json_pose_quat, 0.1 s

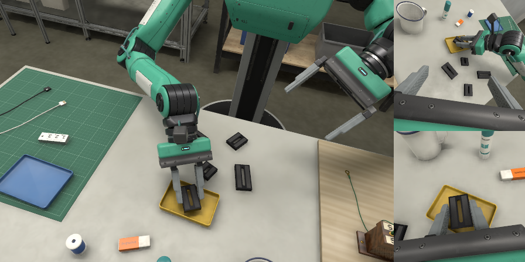R 736 -13 835, 58 42 -70, 58 -81 -1, 37. L 565 162 1016, 52 -55 -65, -52 -81 27, 110. Camera 1002 70 1364, -63 -20 -75, -37 93 7
{"right": {"position": [0.736, -0.013, 0.835], "rotation": [0.121, -0.878, -0.281, -0.370], "gripper": 0.037}, "left": {"position": [0.565, 0.162, 1.016], "rotation": [0.232, 0.887, -0.203, 0.345], "gripper": 0.110}}

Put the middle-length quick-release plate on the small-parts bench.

{"right": {"position": [0.727, -0.024, 0.858], "rotation": [0.130, -0.870, -0.304, -0.366], "gripper": 0.024}, "left": {"position": [0.565, 0.161, 1.017], "rotation": [0.232, 0.886, -0.203, 0.345]}}
